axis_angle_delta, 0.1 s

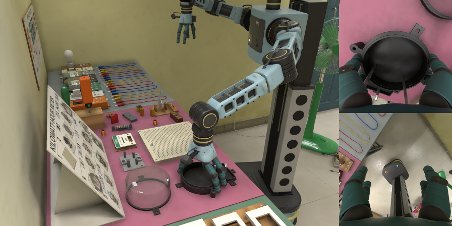R 410 -248 270, 0 0 -100, -51 -86 0, 112, tips 19 -66 131, 19 66 131, -19 66 131, -19 -66 131. L 460 602 14, 0 0 -100, 73 -69 0, 112, tips 19 72 127, 19 -73 126, -19 -73 126, -19 73 126. Base. Camera 602 1327 612, -5 -89 -45, -100 7 -1

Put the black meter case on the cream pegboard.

right position: 0.0 0.1 0.0; thumb: 0.0 0.0 0.0; index: 0.0 0.0 0.0; middle: 0.0 0.0 0.0; ring: 0.0 0.0 0.0
left position: 0.0 0.0 0.1; rotation: -0.58 0.62 0.53 0.1; thumb: 0.0 -3.6 0.8; index: 0.0 5.7 0.6; middle: 0.0 5.7 0.6; ring: 0.0 -5.7 0.5
